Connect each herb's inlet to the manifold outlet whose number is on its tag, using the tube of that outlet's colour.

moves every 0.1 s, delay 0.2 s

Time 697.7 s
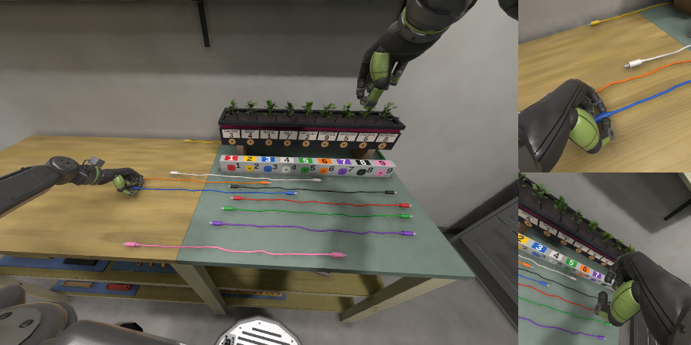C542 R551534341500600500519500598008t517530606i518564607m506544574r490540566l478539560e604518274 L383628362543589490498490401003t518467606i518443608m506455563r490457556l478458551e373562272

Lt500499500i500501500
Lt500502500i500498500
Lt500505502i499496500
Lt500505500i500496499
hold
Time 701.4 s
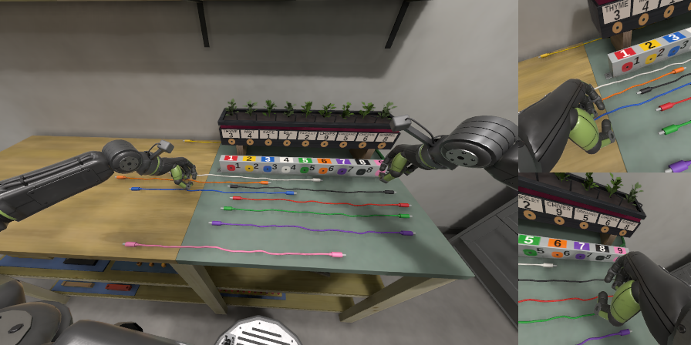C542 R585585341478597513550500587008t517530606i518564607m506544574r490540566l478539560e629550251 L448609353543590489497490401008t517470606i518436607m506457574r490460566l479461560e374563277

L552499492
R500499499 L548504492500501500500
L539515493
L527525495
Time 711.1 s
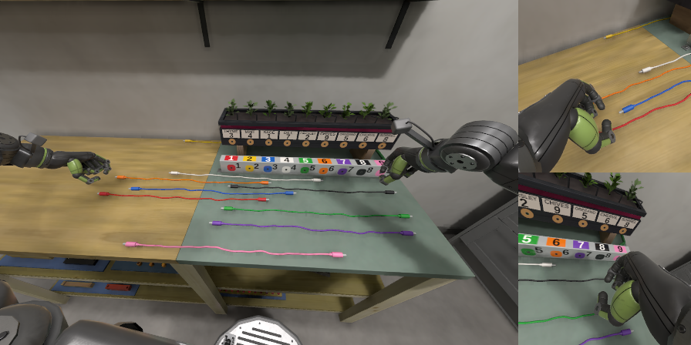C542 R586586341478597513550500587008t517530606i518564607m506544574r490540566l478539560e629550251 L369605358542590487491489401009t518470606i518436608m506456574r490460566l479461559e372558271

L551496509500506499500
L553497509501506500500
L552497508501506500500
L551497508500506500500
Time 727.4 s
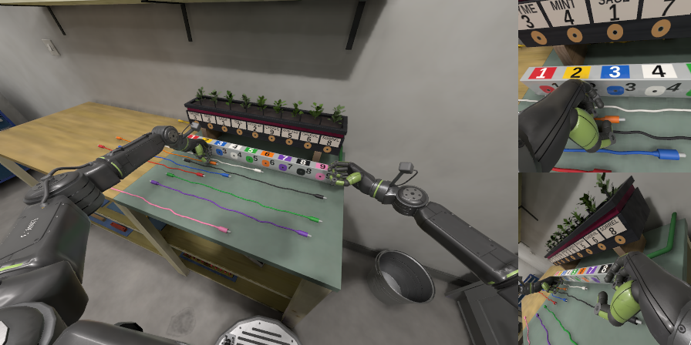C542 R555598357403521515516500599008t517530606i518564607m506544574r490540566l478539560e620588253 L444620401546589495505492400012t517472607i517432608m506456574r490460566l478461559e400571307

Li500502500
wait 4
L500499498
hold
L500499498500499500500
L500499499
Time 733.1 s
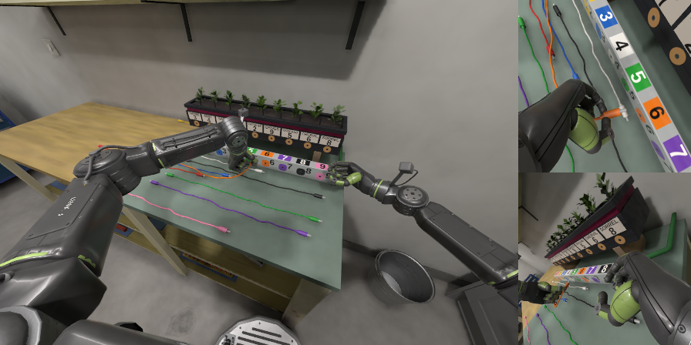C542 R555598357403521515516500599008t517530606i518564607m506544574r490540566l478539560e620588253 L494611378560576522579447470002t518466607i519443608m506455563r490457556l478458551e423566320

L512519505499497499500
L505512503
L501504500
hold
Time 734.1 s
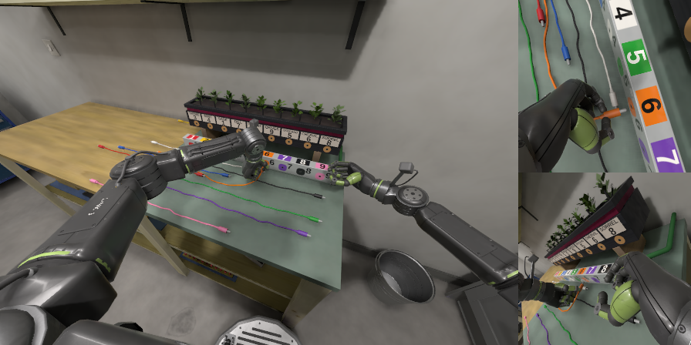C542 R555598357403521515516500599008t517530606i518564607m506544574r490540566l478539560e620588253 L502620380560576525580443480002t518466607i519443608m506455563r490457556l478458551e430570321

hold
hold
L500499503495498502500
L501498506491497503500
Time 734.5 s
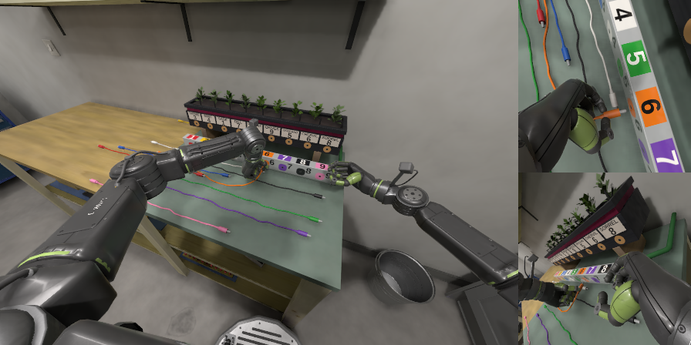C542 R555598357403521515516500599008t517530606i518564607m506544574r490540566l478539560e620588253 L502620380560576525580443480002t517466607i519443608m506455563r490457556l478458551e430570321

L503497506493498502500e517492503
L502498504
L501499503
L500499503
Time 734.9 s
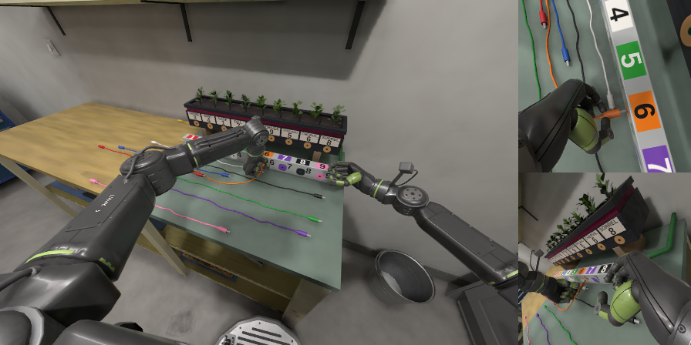C542 R554598357403520515516500599008t517530606i518564607m506544574r490540566l478539560e620588253 L502620383557580520582444488002t517466606i519443608m506455563r490457556l478458551e437567322

hold
L500499501t500494497i501508496
Lt500493497i501509495
Lt501492496i502510494
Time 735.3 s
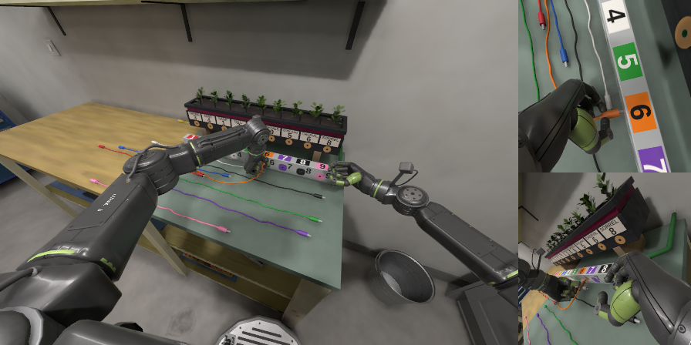C542 R555598357403521515516500599008t517530606i518564607m506544574r490540566l478539560e620588253 L503620384557580520582444488002t516466606i519443609m506455563r490457556l478458551e438567323

Lt502488494i503513492
Lt503480488i504520485m500500501r500501501l500500501
L500499500t504475483i505524480
L500499502501500500500t504474482i506525479
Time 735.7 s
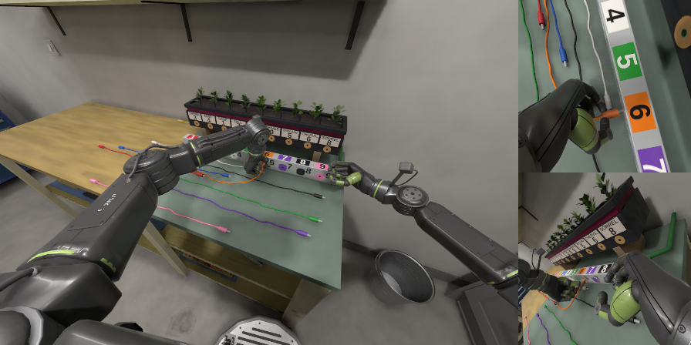C542 R555598357403521515516500599008t517530606i518564607m506544574r490540566l478539560e620588253 L503620384557579520582444488002t516466606i518443609m506455563r490457556l478458551e438567323

L501499504502500499500r499499499l500500499
L502498506502500499500m500500499
L502498507
L503497508502500499500
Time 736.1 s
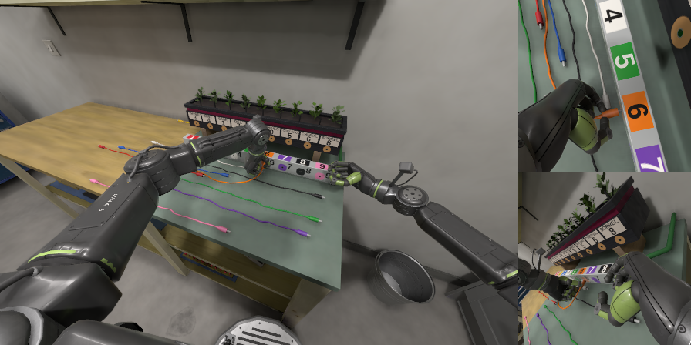C542 R555598357403521515516500599008t517530606i518564607m506544574r490540566l478539560e620588253 L504620386558579521582444487001t515464605i518442609m506455563r490457556l478458551e439568323

L504497509503500499500
L504497510t506476484
L505497510502500499500t507476483
hold
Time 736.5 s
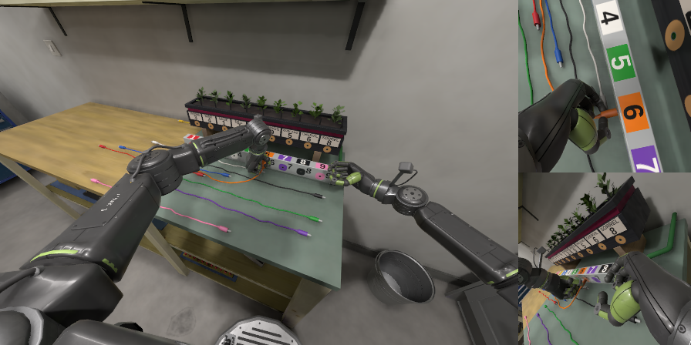C542 R555598358403521515516500599008t517530606i518564607m506544574r490540566l478539560e620588254 L505620388558578523582444486000t513464605i518442609m506455563r489457556l478458551e441568324

hold
hold
L501497502t505487493i503516491
L499497499t500500501i500501500
L499497499t500502500i500498500
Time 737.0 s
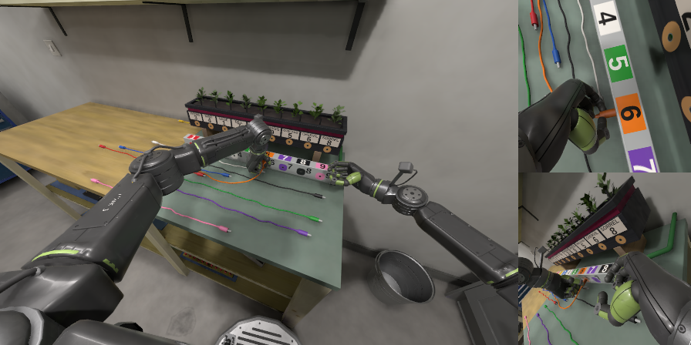C542 R555598358403521515516500599008t517530606i518564607m506544574r490540566l478539560e620588254 L505620388558578524581444486000t512463605i518441609m506455563r489457556l478458551e440568324

Lt499504499i499495500
Lt501506500i499494499m500501503r500501502l500501501
Lt503505501i499495499m500501507r500502505l501503503
L499499498t505503502i500498499m500502507r500501504l501502505
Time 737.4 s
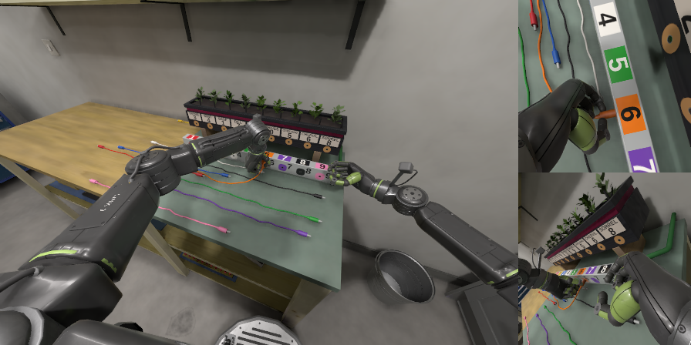C542 R555598357403521515516500599008t517530606i518564607m506544574r490540566l478539560e620588253 L504620387558578524581443485005t512466605i518438609m506455563r489457556l478458551e439568322

L498498498i500500499m500501507r500502506
L492491496i500501500m500500505r500501505l501500502
L486483492i500501500l500499503
L481480484m500499502
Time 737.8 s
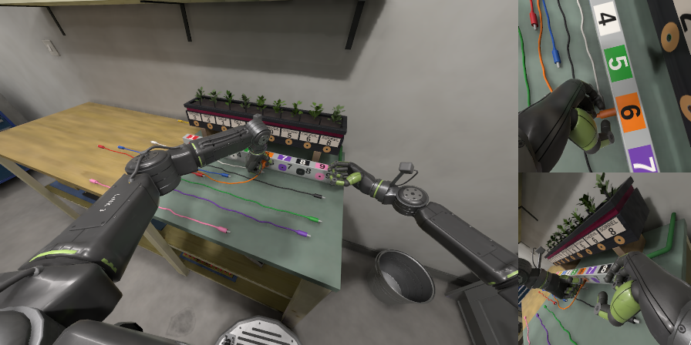C542 R555598357403520515516500599008t517530606i518564607m506544574r490540566l478539560e620588253 L503618386558578524581444485009t517471607i517435608m506457572r490459563l478461556e437567322

L480482479r500500502l500500503e472491496
L487489485e482493497
L495496494e495498499
Ll501500501e501501500
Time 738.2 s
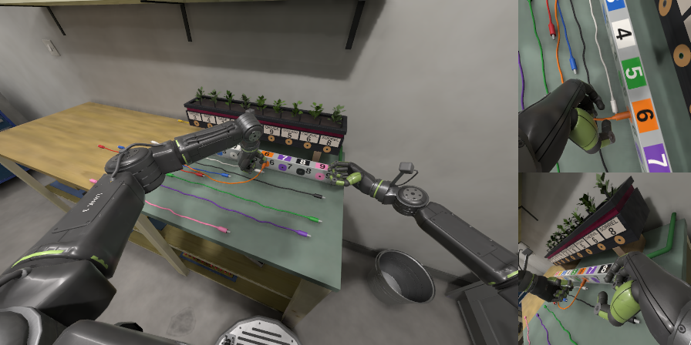C542 R555598357403521515515500599008t517530606i518564607m506544574r490540566l478539560e620588253 L497611380558577524581443485010t517471607i517436608m507456574r490459565l478460559e427564321

hold
R501499498 L499498498
R509499495 L496492490
R520498491 L495486481501501500500
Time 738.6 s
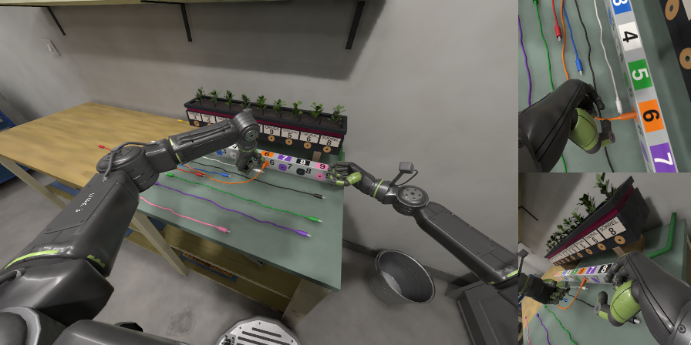C542 R555598357403520515516500599008t517530606i518564607m506544574r490540566l478539560e620588252 L496611380558578524581443485010t517471607i517436608m507456574r490459566l479461560e427564321

R532498486 L500487476502506500500
R540499483 L508492476504512501500
R542499483 L513497479505515502500
R539499485 L515500482505517502500
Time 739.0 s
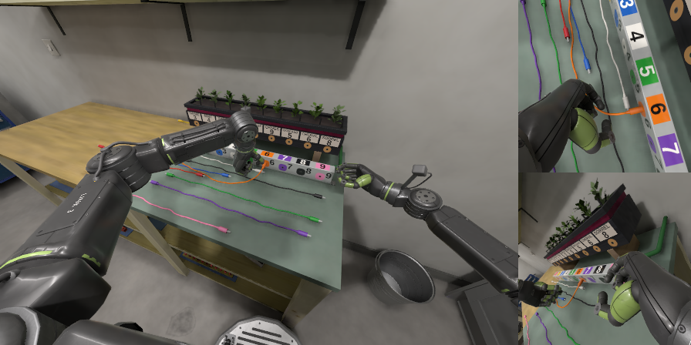C542 R568598352403521515516500599008t517530606i518564607m506544574r490540566l478539560e623588245 L497607371560577521580445476010t517471607i517436608m507456574r490459566l479461560e422563320

R530499488 L516501483505518502500
R520498491 L516502483506518502500
R510498495 L516501484506517501500
R502499498 L515501484505517501500e503498501
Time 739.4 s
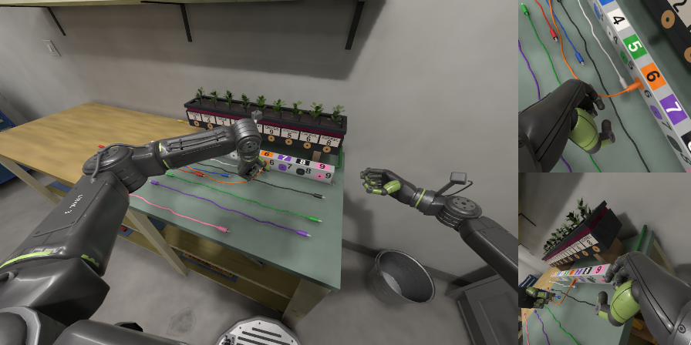C542 R582598347403521515516500599008t517530606i518564607m506544574r490540566l478539560e625587240 L504608363562578511572450451010t517471607i517436608m507456574r490459566l479461560e422564320

L516501484505518502500
L516499484506518502500
L516499483506517501500
L516500483505517501500
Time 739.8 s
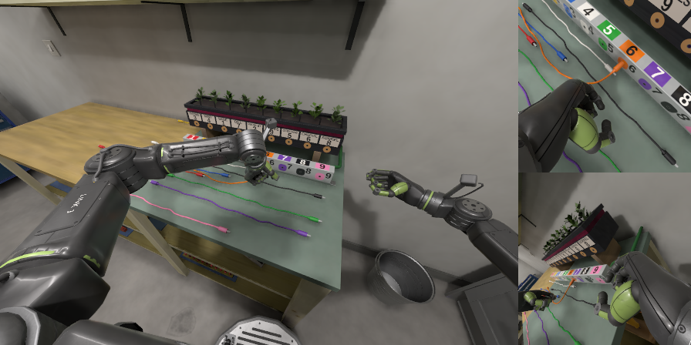C542 R583598347403521515516500599008t517530606i518564607m506544574r490540566l478539560e625587239 L511608357561579502559456432010t517471607i517436608m507456574r490459566l479461560e423564320

L517499484505517502500
L517499484506517502500
L517498484506518501500
L516499484506518501500e507496502
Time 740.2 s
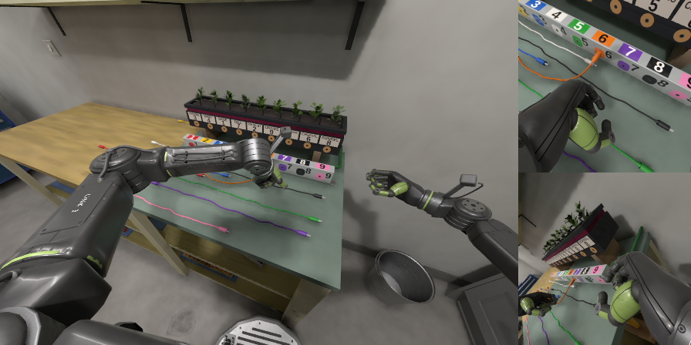C542 R583598347403521515516500599008t517530606i518564607m506544574r490540566l478539560e625587239 L519608350559581493540464416010t517471607i517436608m507456574r490459566l479461560e425564321

L516499483506517502500
L516498483506517502500
L516498484505517502500
L516498484505517501500
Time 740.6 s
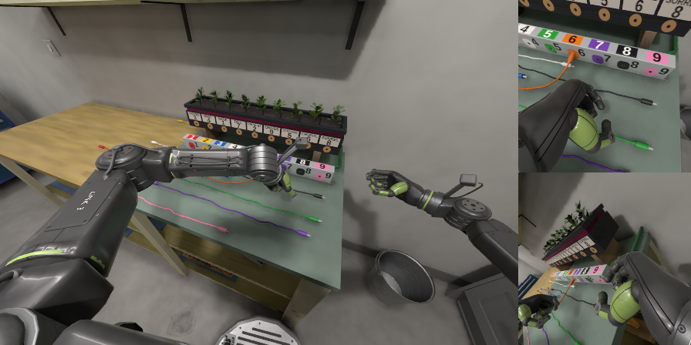C542 R583598347403521515516500599008t517530606i518564607m506544574r490540566l478539560e625587239 L526608342553583485517473405010t517471607i517436608m507456574r490459566l479461560e428563322

L517498484505517501500
L516499484506517502500
L516500484506518502500
L515504484505517502500
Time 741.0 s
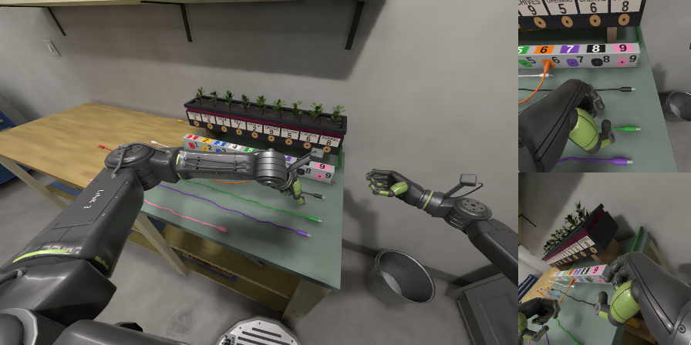C542 R583598347403521515516500599008t517530606i518564607m506544574r490540566l478539560e625587239 L534608335546586479492480402010t517471607i517436608m507456574r490459566l479461560e433563323

L512513488504514501500e509502501
L508521492504512501500e506507500
L503523496
L499522498
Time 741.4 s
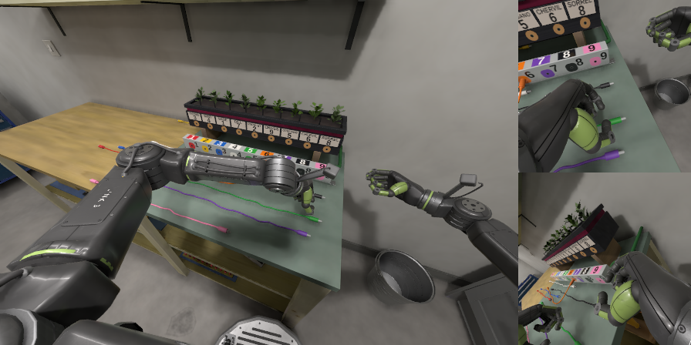C542 R583598347403521515516500599008t517530606i518564607m506544574r490540566l478539560e624587240 L540613330538589475469487406010t517471607i517436608m507456574r490459566l479461560e437564323

L498512500500500499500
hold
L499499499
hold
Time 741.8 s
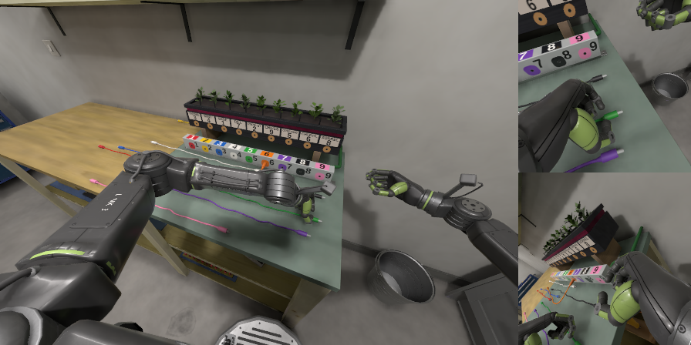C542 R583598347403521515516500599008t517530606i518564607m506544574r490540566l478539560e625587239 L540620329537589475465488407010t517471607i517436608m507456574r490459566l479461560e437568322

hold
hold
L502505502
L504512504
L503516503
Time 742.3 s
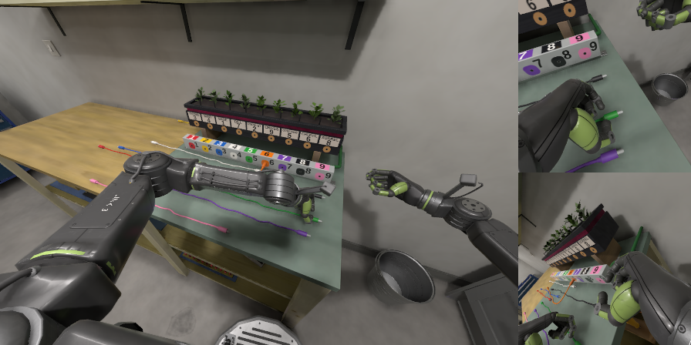C542 R583598347403521515516500599008t517530606i518564607m506544574r490540566l478539560e625587240 L541620329538589475465488407010t517471607i517436608m507456574r490459566l479461560e437569322

L500515501
L499513500
L499509500
L499505499
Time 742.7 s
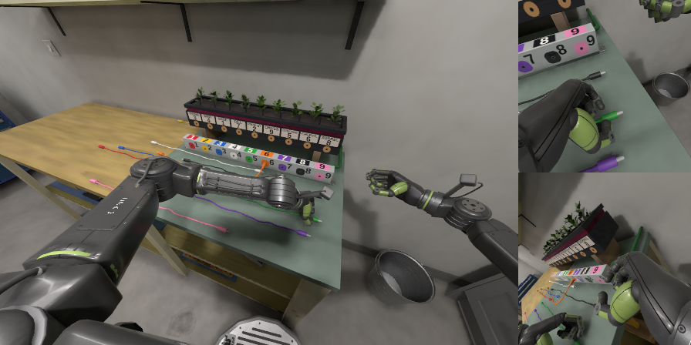C542 R583598347403521515516500599008t517530606i518564607m506544574r490540566l478539560e624587239 L542627330537589474465488407010t517471607i517436608m507456574r490459566l479461560e438573322

hold
hold
L499502498t501495500i500503502
hold
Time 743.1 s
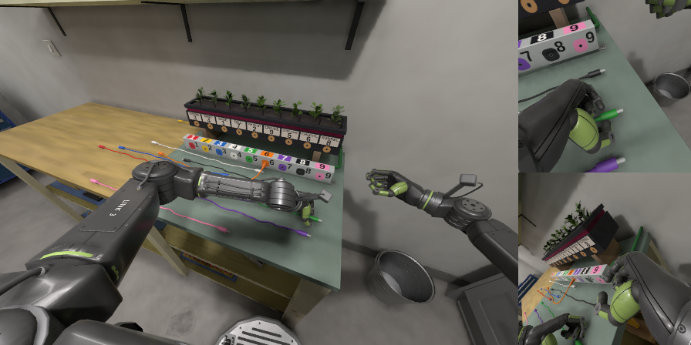C542 R583598347403521515516500599008t517530606i518564607m506544574r490540566l478539560e625587240 L542628331538589475465489407009t517471607i518437606m507456574r490459566l479461560e438574322

Li500503502
L498502497t500497500i500504501
L498501497t500501499i500501500
L498500497t500498497i500503498m500500498r500500498l500500498
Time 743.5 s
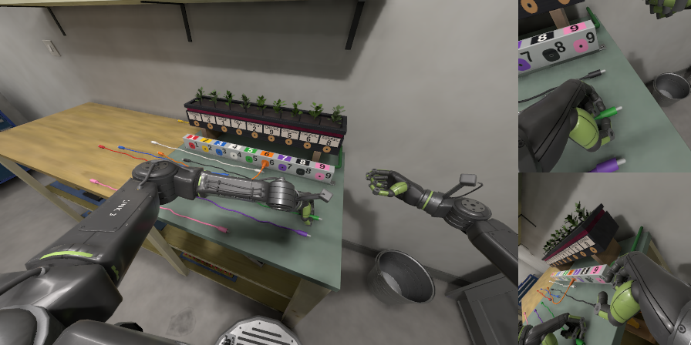C542 R583598347403521515516500599008t517530606i518564607m506544574r490540566l478539560e625587240 L542628331538589475465489407003t518466607i518440607m507456574r490459566l479461560e438574322

Lt501494495i501506496m500500497r500500497
L499499498t501492496i501507497m500500497l501500497
Lt501495499i501505499m500500497r500500497
Lt500498500i500503500m500500497r500500497l501499498
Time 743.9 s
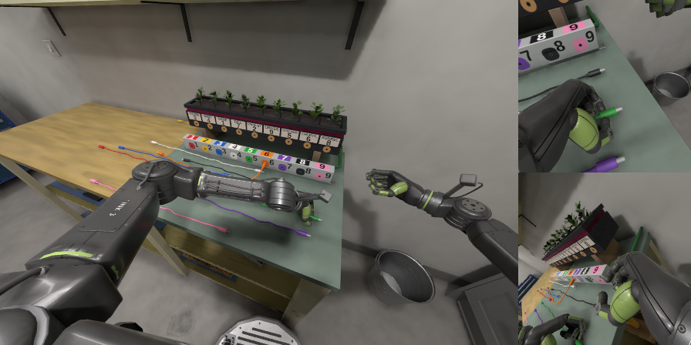C542 R583598347403521515516500599008t517530606i518564607m506544574r490540566l478539560e624587240 L542628330537589475465488407001t518465605i519442606m507456571r490460564l479461557e438574322

L499498499m500500497l501500498
L499490499t500496498m500500497r500500497l500500498e501491502
L499478499500499500500t501495498i501505498m500500497l500500498
L496471502499495499500m500500497r500499497l500500498
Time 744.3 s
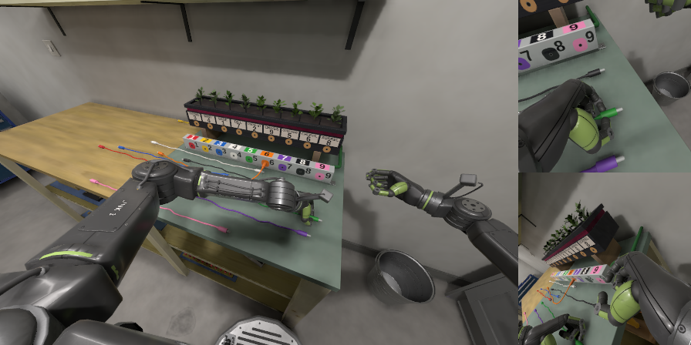C542 R583598347403521515516500599008t517530606i518564607m506544574r490540566l478539560e625587239 L542627330537589475465488407002t518466606i518442607m507456568r490460561l479460555e438572322

L493470505497490499500m500500497r500499497l500499498
L489474511495486498500l500499498
L484480516495484498500
L481486520495483498500m500499499r500499499l500499499e489492500
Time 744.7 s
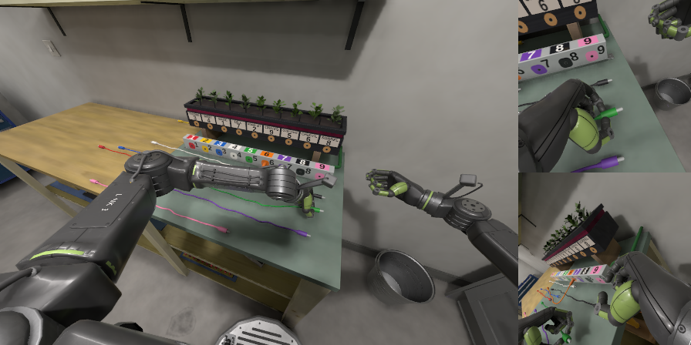C542 R583598347403521515516500599008t517530606i518564607m506544574r490540566l478539560e624587240 L540615333542588476478485404002t518466606i519442607m507456564r490459557l478459552e436567323

L481490521495483498500
L479493521494483498500
L478494521494483497500r500499499
L477496520495483497500
